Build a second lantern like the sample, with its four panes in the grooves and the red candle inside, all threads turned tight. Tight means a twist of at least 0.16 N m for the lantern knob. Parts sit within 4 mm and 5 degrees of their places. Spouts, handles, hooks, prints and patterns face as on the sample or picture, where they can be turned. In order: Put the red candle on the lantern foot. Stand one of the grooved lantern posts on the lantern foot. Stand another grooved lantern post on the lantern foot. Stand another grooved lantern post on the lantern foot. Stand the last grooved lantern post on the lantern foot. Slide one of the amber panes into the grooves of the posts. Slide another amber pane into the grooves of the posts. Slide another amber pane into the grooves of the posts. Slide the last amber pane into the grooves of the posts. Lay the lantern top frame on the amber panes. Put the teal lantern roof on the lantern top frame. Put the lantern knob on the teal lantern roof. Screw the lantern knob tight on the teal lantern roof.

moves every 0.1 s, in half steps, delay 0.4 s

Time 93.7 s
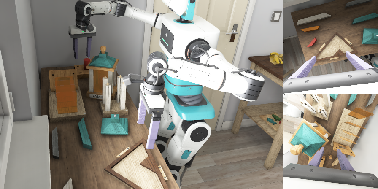C529 R435643590494599513411500455056e477587647 L515647439494600499478500598128e593594441

R580524443491512495500
R569550452492510497500
R549576466492508497500
R525590483
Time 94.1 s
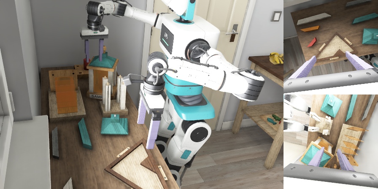C529 R453641575497600506407500463056e476586642 L515647439494600499478500598128e593594441

R508588494
R501570498498502499500
R500550500
R500534500
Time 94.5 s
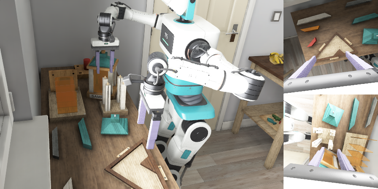C529 R466653566499600501405500470056e475590640 L515648439494600499478500598128e593594441

R500522500
R500510500
hold
hold
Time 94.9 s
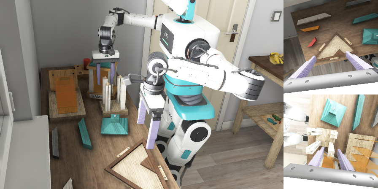C529 R467667565500600500404500471056e474598640 L515647439494600499478500598128e593594441

R499500502500500500460
R500500500500500500460
R500500500500500500460
R500500500501500498460
R500500500501500498474
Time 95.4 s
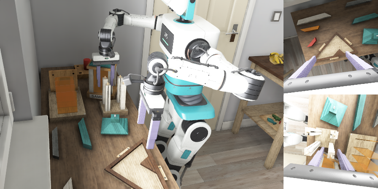C529 R467669565500600500404500471056e474600640 L515647439494600499478500598128e593594441

hold
R500496500
R500482500
R500464500
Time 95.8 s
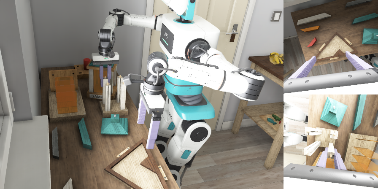C529 R467670565500600500404500471024e474600640 L515647439494600499478500598128e593594441

R500444500
R497424501500504500500
R495406503500510500500
R494396504500518500500
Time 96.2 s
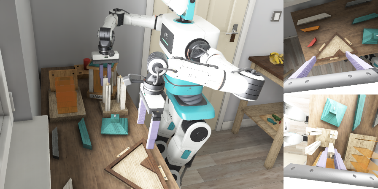C529 R467668565500600500404500471024e474599640 L515648439494600499478500598128e593594441

R492394506502526501500
R486394510502530501500e514440496
R480396516500532500500e522426503
R471402524500532500500e525428506
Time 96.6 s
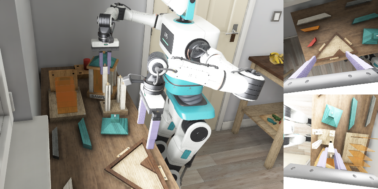C529 R466649566500600499403500476024e475591640 L515647439494600499478500598128e593594441

R457412534500532500500e527434507
R444428542500532500500e524450510
R432454553499532502500e518464515
R422482562501532503500e513480519
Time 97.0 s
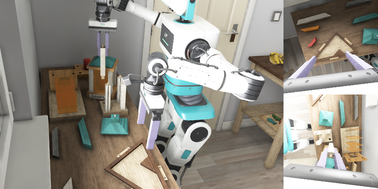C529 R463626569500600500400500499024e478578640 L515648439494600499478500598128e593594441

R420502568502532501500
R423514573500532500500
R429520579499532502500
R438522585501532503500
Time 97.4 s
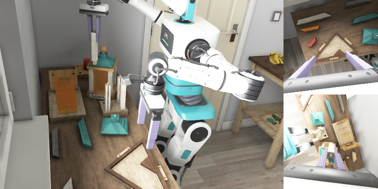C529 R450613579500600500403500523024e483566642 L515647439494600499478500598128e593594441

R444520591502532501500
R452518593502532501500
R460520599502532501500
R468518601499532502500
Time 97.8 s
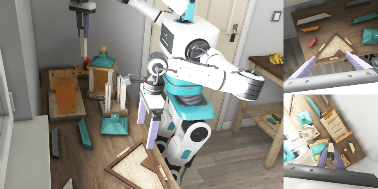C529 R433616596500600499411501547024e483568647 L515648439494600499478500598128e593594441

R476518604499532502500
R481522601500532500500
R484532598502532501500e514512545
R486548590502532501500
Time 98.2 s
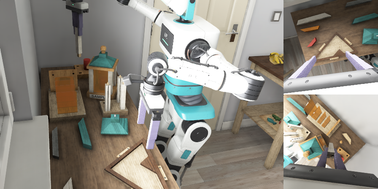C529 R423620617500600500426500567024e483572656 L515648439494600499478500598128e593594441

R490566575500532500500
R491586558500530500500
R493598540502526501500
R497598522500520500500
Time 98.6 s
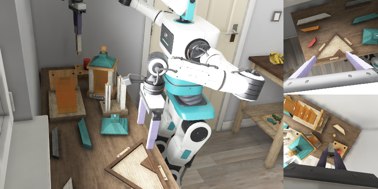C529 R419626639500600500444500583024e486575667 L515647439494600499478500598128e593594441

R499590510500512500500
R501576504
R500552500
R500528500
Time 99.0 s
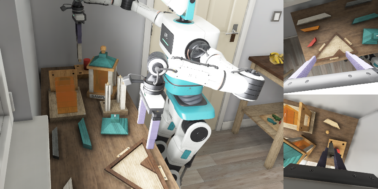C529 R418646650500600500463500593024e488583675 L515647439494600499478500598128e593594441

R500512500
hold
hold
hold
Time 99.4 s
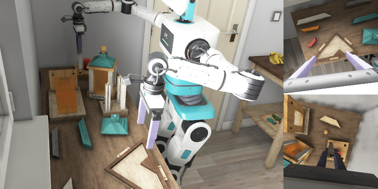C529 R418660651500600500466500594024e488590677 L515647439494600499478500598128e593594441

hold
R500502500
R500506500499502502500
R502510501
R502512501
R500512500
R500514500
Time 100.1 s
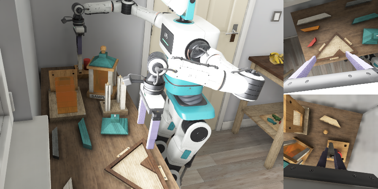C529 R418661651500600500466500594024e488591677 L515647439494600499478500598128e593594441

R500516500
R500524500
R499532502
R499538502
